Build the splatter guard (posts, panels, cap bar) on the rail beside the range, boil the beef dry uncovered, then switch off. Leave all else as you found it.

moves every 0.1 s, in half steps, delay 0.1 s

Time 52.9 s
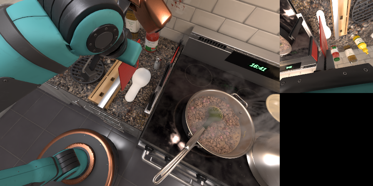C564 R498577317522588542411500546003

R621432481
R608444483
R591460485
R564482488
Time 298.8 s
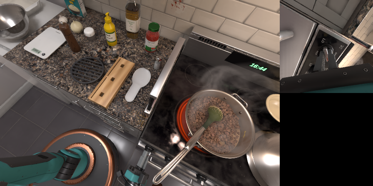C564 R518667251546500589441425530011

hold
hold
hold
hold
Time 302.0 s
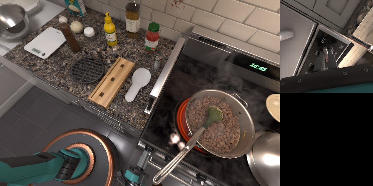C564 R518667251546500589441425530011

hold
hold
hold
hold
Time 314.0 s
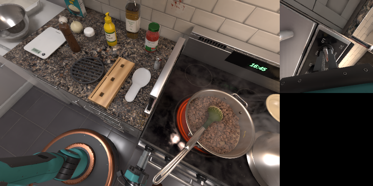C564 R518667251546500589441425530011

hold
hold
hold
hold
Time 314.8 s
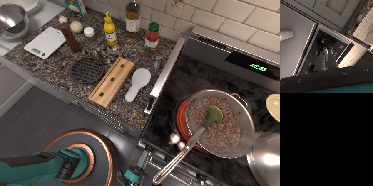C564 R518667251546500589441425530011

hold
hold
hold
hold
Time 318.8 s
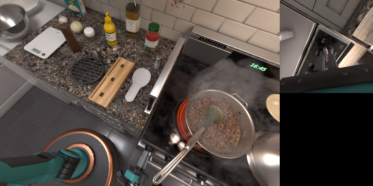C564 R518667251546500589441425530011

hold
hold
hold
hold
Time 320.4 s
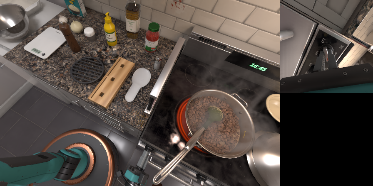C564 R518667251546500589441425530011

hold
hold
hold
hold
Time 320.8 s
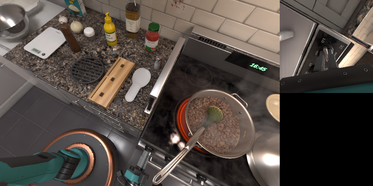C564 R518667251546500589441425530011

hold
hold
hold
hold
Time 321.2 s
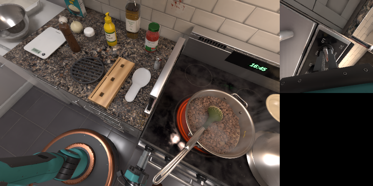C564 R518667251546500589441425530011

hold
hold
hold
hold
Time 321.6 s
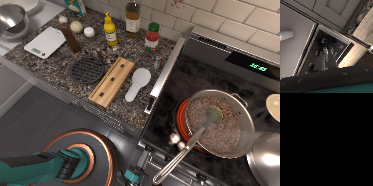C564 R518667251546500589441425530011

hold
hold
hold
hold
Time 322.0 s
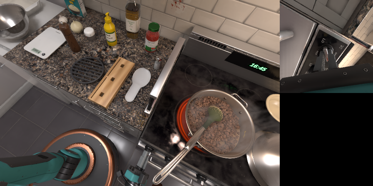C564 R518667251546500589441425530011

hold
hold
hold
hold
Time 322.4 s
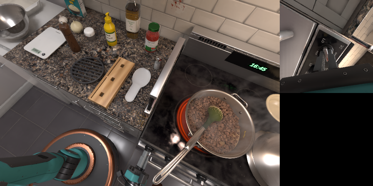C564 R518667251546500589441425530011

hold
hold
hold
hold
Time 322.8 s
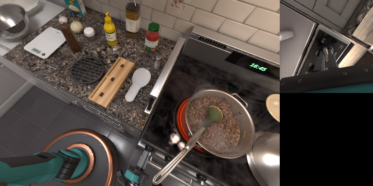C564 R518667251546500589441425530011

hold
hold
hold
hold
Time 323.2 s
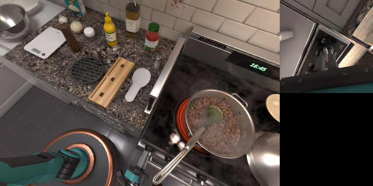C564 R518667251546500589441425530011

hold
hold
hold
hold
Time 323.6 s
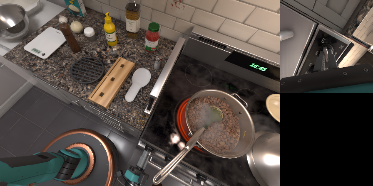C564 R518667251546500589441425530011

hold
hold
hold
hold
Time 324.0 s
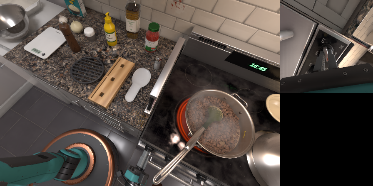C564 R518667251546500589441425530011

hold
hold
hold
hold
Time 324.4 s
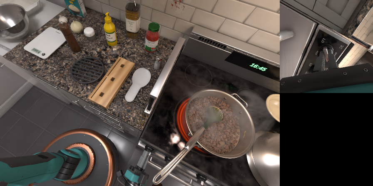C564 R518667251546500589441425530011

hold
hold
hold
hold
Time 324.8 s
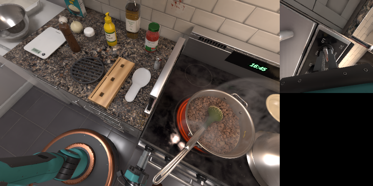C564 R518667251546500589441425530011

hold
hold
hold
hold
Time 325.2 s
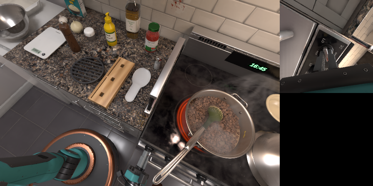C564 R518667251546500589441425530011

hold
hold
hold
hold
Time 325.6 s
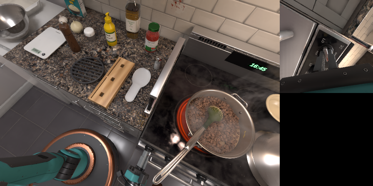C564 R518667251546500589441425530011

hold
hold
hold
hold
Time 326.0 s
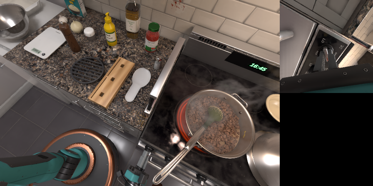C564 R518667251546500589441425530011

hold
hold
hold
hold
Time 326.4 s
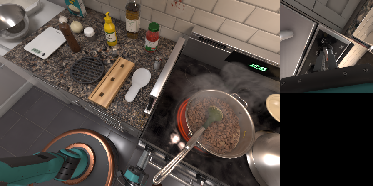C564 R518667251546500589441425530011

hold
hold
hold
hold
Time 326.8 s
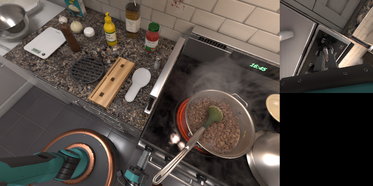C564 R518667251546500589441425530011

hold
hold
hold
hold
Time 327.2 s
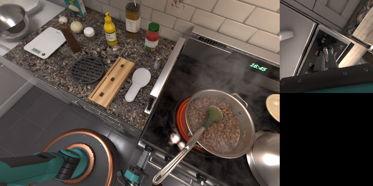C564 R518667251546500589441425530011

hold
hold
hold
hold
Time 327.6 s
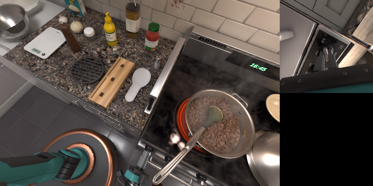C564 R518667251546500589441425530011

hold
hold
hold
hold
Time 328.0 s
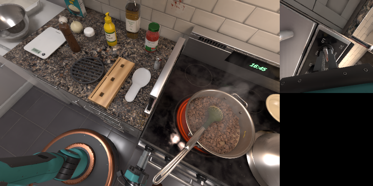C564 R518667251546500589441425530011

hold
hold
hold
hold
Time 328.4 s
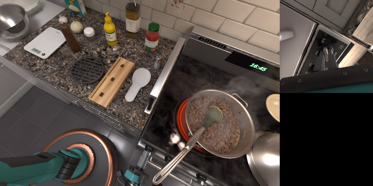C564 R518667251546500589441425530011

hold
hold
hold
hold
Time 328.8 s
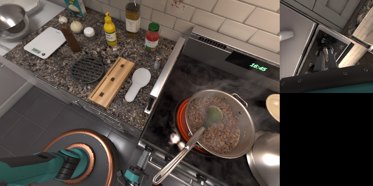C564 R518667251546500589441425530011

hold
hold
hold
hold
